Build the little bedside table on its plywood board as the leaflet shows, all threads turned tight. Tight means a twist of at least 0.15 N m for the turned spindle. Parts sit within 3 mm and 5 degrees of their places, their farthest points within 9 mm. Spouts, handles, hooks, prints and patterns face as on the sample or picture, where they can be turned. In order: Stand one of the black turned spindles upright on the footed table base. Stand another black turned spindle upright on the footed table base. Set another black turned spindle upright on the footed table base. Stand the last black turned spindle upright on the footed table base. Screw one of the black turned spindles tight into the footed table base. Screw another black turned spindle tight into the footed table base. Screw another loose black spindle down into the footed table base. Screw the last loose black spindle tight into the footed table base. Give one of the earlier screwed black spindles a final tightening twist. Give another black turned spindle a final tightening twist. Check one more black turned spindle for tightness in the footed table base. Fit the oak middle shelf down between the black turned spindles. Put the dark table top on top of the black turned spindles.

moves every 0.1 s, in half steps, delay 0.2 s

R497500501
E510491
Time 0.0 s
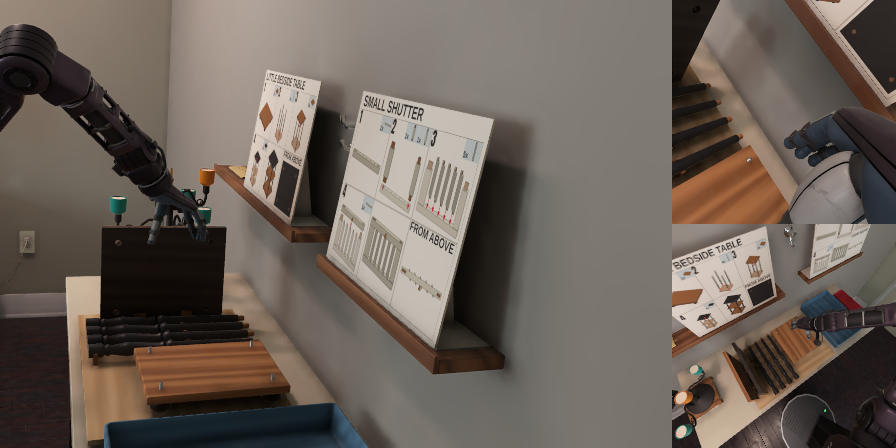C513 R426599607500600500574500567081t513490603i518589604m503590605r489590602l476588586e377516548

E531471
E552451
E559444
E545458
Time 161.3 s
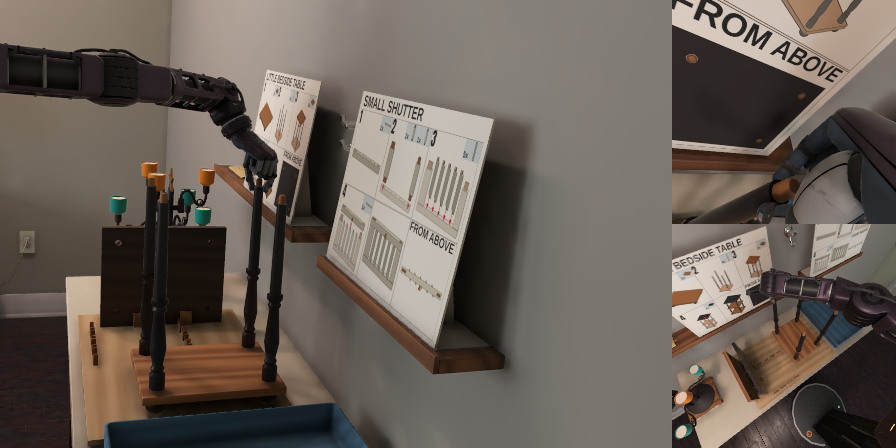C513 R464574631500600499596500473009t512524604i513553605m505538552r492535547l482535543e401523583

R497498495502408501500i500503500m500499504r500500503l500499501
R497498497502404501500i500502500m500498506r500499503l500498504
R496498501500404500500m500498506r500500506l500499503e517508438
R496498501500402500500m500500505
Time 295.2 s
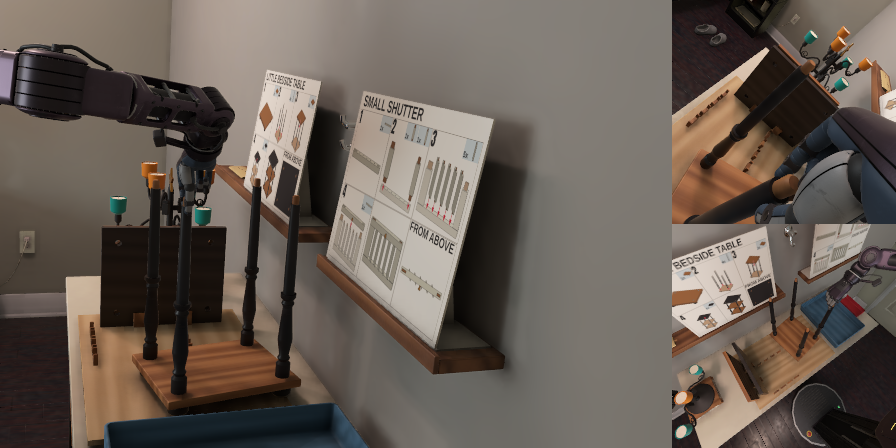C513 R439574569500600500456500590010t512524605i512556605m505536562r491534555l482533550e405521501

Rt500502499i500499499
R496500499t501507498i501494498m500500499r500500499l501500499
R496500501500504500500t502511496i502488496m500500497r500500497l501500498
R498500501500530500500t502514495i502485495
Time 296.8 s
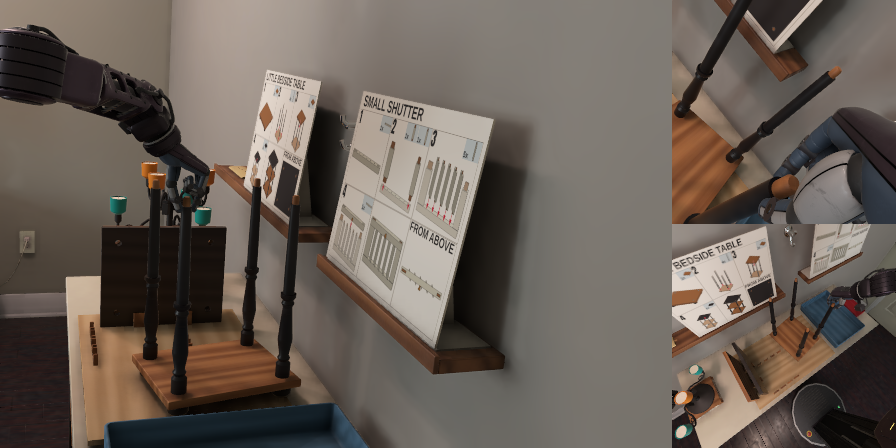C513 R438574569499600499588501548005t512528604i513554605m505537554r492533549l482533544e400516493

hold
Rr500501499l500501499
hold
Rt502511497i502489497
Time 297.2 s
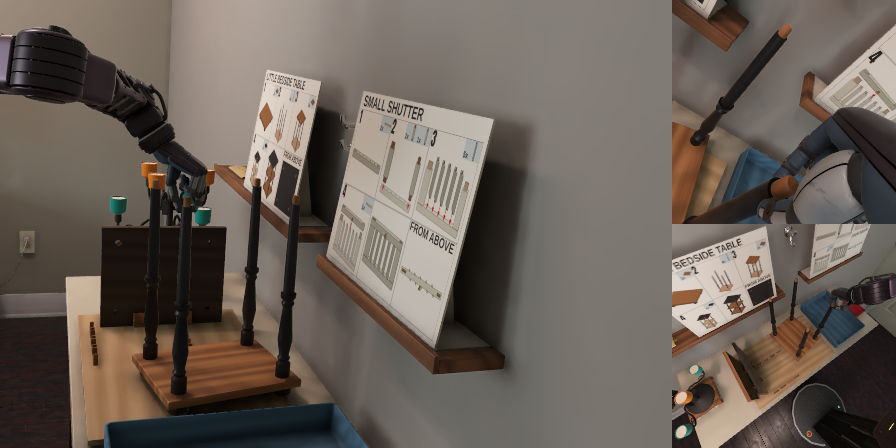C513 R439574570500600500599500515006t512527605i513553605m505538553r492534548l482534544e405515500

R499500502500498500500t500504499i500496499
R499500502500492500500t500499500i500501500r500499501l500499501
R498500501500458500500t500497500i500503500
R498500501499418502500t500496500i500505500
R496500499500398500500t500493500i500506500m500500502r500500502l500500502e466494451
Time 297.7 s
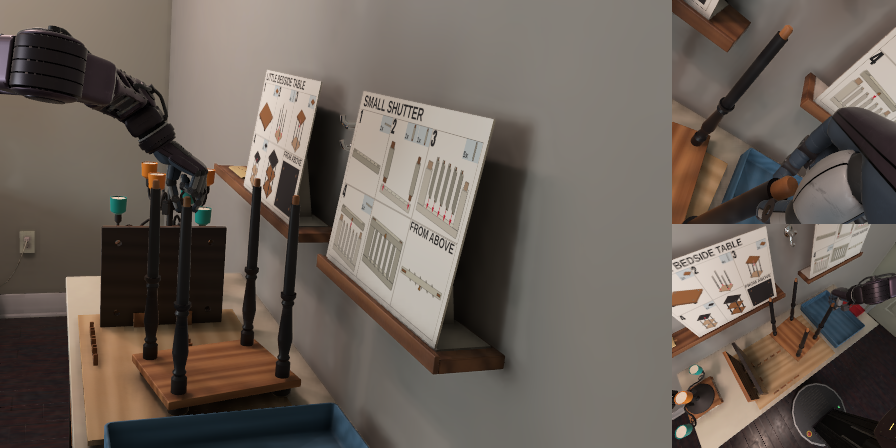C513 R439574570500600500599500517007t513526605i513554605m505538553r492535548l482535543e404515500

R496500499500398500500t500495500i500503500m500498506r500501504l500500503
R498498501502404501500m500498506r500500504
R499496504502408501500m500499506l501499504e497490497
R501498502502410499500m500501504
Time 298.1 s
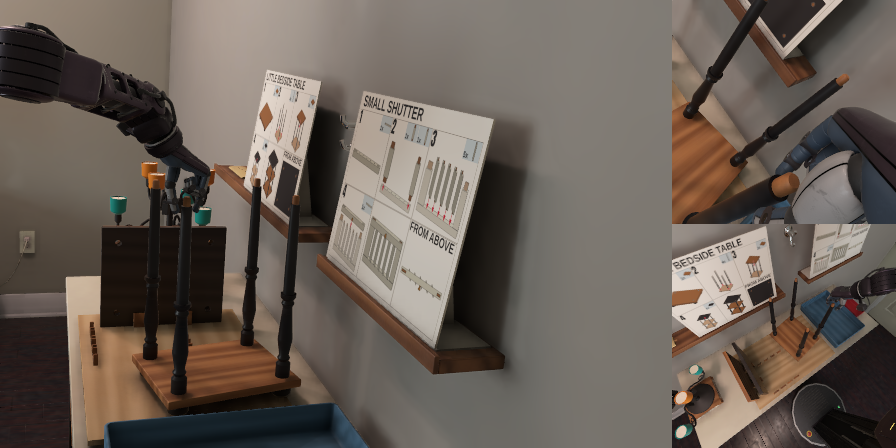C513 R438575569499600499573501569016t513520605i513560605m505537555r492534550l482534545e399515492

R501498502501406498500m500501503r500500503l500499503e516536517
R498500501500396500500t500503500i500499500m500501502
R496500501502388501500t500507500i500495500l500500501
R497498503502382501500m500500501
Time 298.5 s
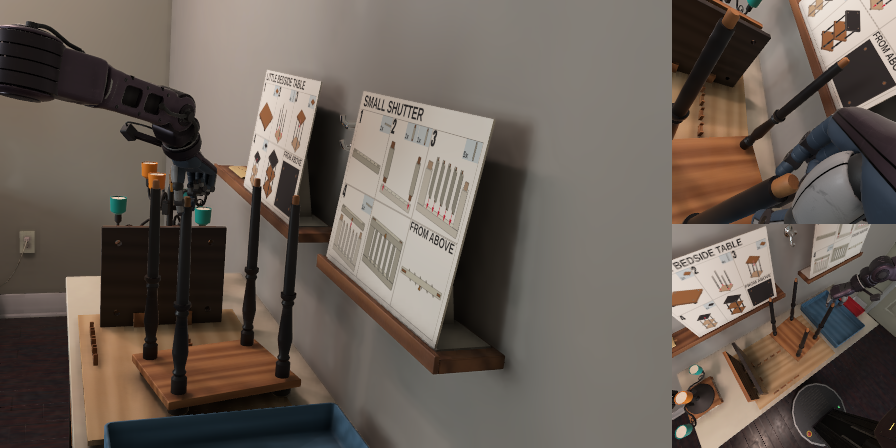C513 R439574569500600499520501598016t513519605i513560605m505536561r492534553l482533549e400516493

R496498505502408499500t500506500i500495500
R496498505500452500500t500506500i500499500
R496498501500486500500t500502500i500499500
Rt500506498i500494499m500500499r499500499
